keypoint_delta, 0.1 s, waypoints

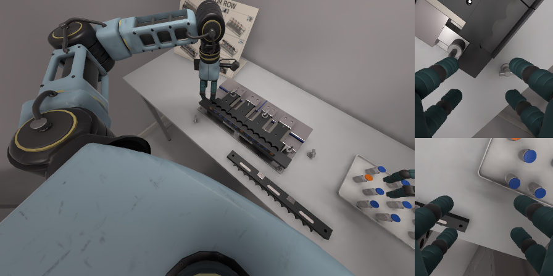R 485 354 28, 0 100 0, 94 0 -34, 56, tips 19 -36 131, 19 36 131, -19 36 131, -19 -36 131. L 7 398 398, 1 100 2, -12 2 -99, 46, tips 19 31 131, 19 -31 131, -19 -31 131, -19 31 131. Base. Camera 550, 0 90 44, 100 0 0

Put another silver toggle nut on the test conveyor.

R500500500496500501505500500t500500500i500501500m500500500r500499500 L447543470502499491496502501t500500500i500500500m500500500r500500500 B500500500
